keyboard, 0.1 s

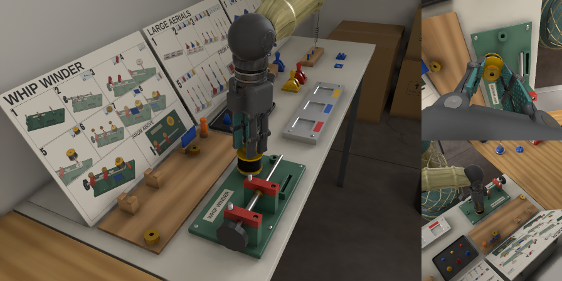R 62 443 663, -1 100 -1, 56 0 -83, 34. Camera 537, -3 55 84, 100 5 0

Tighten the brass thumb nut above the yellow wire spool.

> x34
